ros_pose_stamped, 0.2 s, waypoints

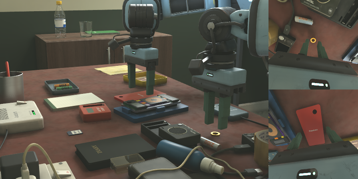R 537 -113 32, 0 0 -100, 18 -98 0, 84. L 506 223 32, -1 0 -100, 19 -98 -1, 29. Camera 954 828 300, -37 -89 -26, -92 39 0
right_pose: {position: {x: 0.5370, y: -0.1134, z: 0.0322}, orientation: {x: 0.996, y: 0.090, z: 0.002, w: 0.002}}
right_gripper: {position: 0.0840}
left_pose: {position: {x: 0.5057, y: 0.2230, z: 0.0325}, orientation: {x: -0.995, y: -0.095, z: 0.004, w: 0.003}}
left_gripper: {position: 0.0289}

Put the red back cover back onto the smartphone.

right_pose: {position: {x: 0.5370, y: -0.1134, z: 0.0227}, orientation: {x: 0.996, y: 0.090, z: 0.001, w: 0.001}}
left_pose: {position: {x: 0.5051, y: 0.2259, z: 0.0300}, orientation: {x: -0.994, y: -0.108, z: 0.004, w: 0.003}}
